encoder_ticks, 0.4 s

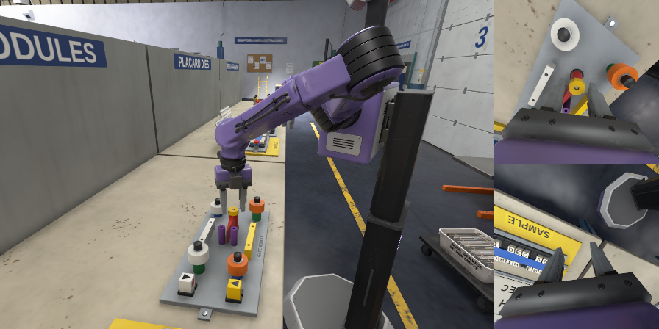R joints 110 61 74 114 -47 -106 21, 459 -240 1032, 0 0 -100, -90 43 0, 50. L joints 48 133 104 134 80 68 -56, 231 497 942, 0 0 -100, -63 -78 0, 43. Torso joints 786. Base. Camera -171 977 1307, 56 -75 -35, -80 -60 2
3299,2738,2891,3345,1514,841,2289,50,2597,3563,3229,3572,2956,2822,1412,43,786,0,0,2048

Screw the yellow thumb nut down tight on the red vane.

3299,2736,2891,3344,1515,840,2290,50,2605,3630,3323,3508,3052,2941,1249,50,785,0,0,2048
